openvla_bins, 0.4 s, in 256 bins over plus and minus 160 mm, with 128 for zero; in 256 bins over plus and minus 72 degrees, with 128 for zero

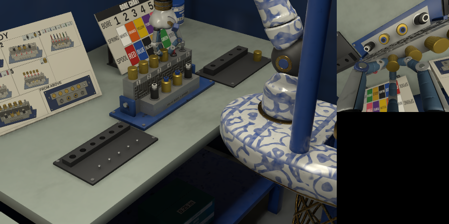R -16 -205 1827, 1 85 53, -100 -4 7, 23, tips 0 -20 146, 18 10 146, -16 9 146. Base. Camera 938, -1 -86 -52

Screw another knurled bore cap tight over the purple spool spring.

128 129 128 128 199 171 15 128 128 128 128 128 128 128 128 128 128 128 128
